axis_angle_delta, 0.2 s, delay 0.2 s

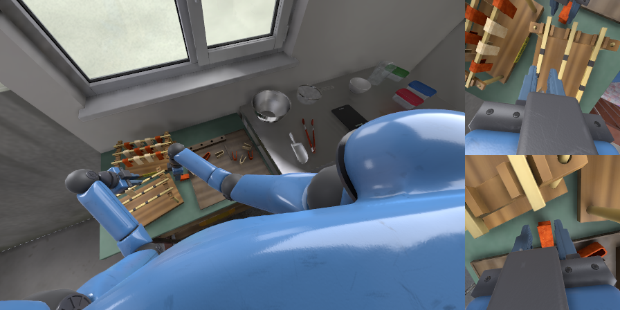R 529 129 71, 1 29 -96, 100 -6 0, 40. L 495 276 217, 29 -27 -92, -94 -24 -23, 21. Base. Camera 92 -24 878, 47 -20 -86, -38 -92 0

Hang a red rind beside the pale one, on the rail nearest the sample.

right position: 0.1 -0.1 -0.7; rotation: 0.49 -0.38 -0.78 0.2
left position: 0.0 -0.1 0.0
base: 0.0 0.0 0.0
